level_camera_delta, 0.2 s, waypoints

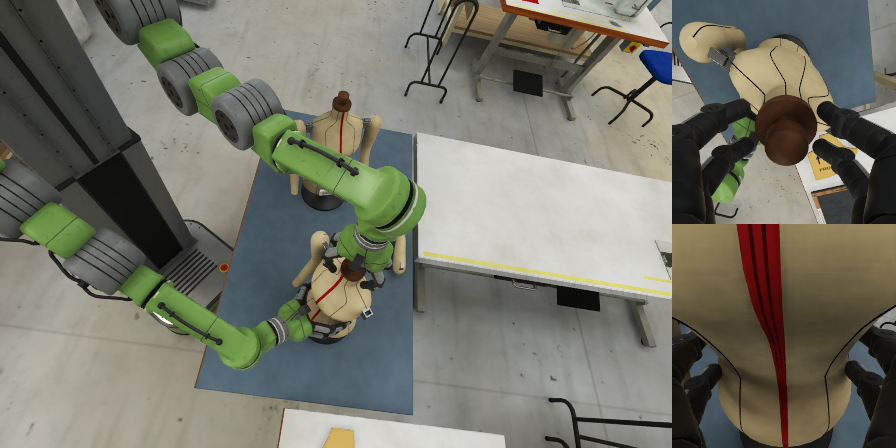R 111 843 221, 78 36 50, 54 0 -84, 115, tips 18 -67 147, 18 65 146, -18 61 147, -18 -64 146. L 126 610 232, 0 100 -1, 90 0 -44, 53, tips 18 34 146, 18 -35 146, -18 -34 147, -18 34 146. Base. Camera 1049, 13 87 47, 99 -15 0

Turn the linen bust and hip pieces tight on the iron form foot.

R502501502500500500485t500504501i500494501m500491502r500512502 L501501500500448500499t500500501i500501500m500500500r500500500 B500500500
